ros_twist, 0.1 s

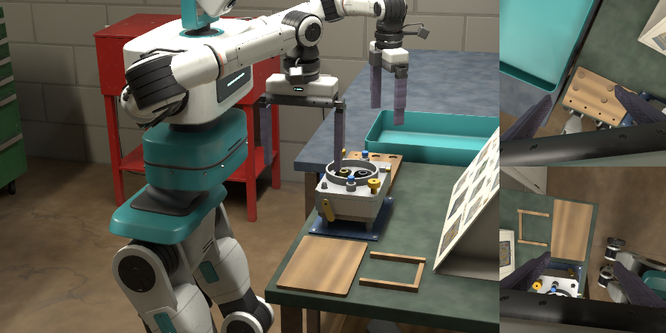R 384 -248 207, 0 -1 -100, -100 -4 0, 128. L 442 260 148, 0 0 -100, 59 -81 0, 128. Base. Camera 826 -1628 794, -34 86 -38, 93 36 -4

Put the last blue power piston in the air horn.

finished: true
